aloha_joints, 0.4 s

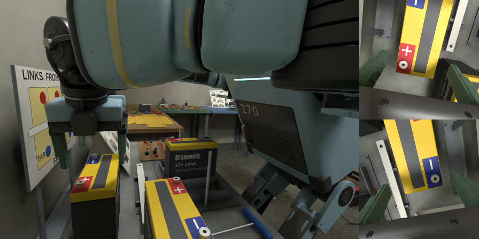R joints 123 6 -99 60 106 -77 -39, 608 11 202, -1 20 -98, 100 0 -1, 92. L joints 119 27 -89 73 99 -82 -44, 609 128 203, -1 -22 -98, -100 0 1, 92. Torso joints 392. Base. Camera 539 475 352, -28 -94 -19, -96 27 5
[2.070, 0.471, -1.561, 1.282, 1.736, -1.433, -0.772, 0.84, 2.154, 0.105, -1.724, 1.039, 1.857, -1.339, -0.673, 0.84, 0.392, 0.000, 0.000, 0.000]

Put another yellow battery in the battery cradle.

[2.001, 0.485, -1.575, 1.296, 1.681, -1.374, -0.767, 0.84, 2.079, 0.093, -1.732, 1.017, 1.811, -1.284, -0.694, 0.84, 0.392, 0.000, 0.000, 0.000]
